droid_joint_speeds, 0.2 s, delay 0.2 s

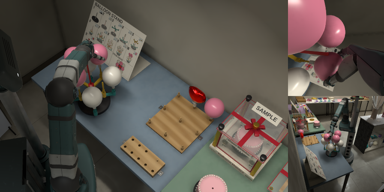R joints -76 26 97 5 -54, 234 643 339, 57 29 -77, -45 89 0, 90, tips 15 -5 124, 21 101 125, 4 99 125. Torso joints 637. Base. Camera 243 -533 1597, 11 57 -82, 98 -18 1

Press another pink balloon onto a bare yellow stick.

[0.01, -0.01, 0.02, -0.01, 0.00, 0.22, 0.000, 0.000, 0.000, 0.000, 0.000, 0.000, 0.000, 0.000, 0.000, 0.000, 0.000, 0.000, 0.00]
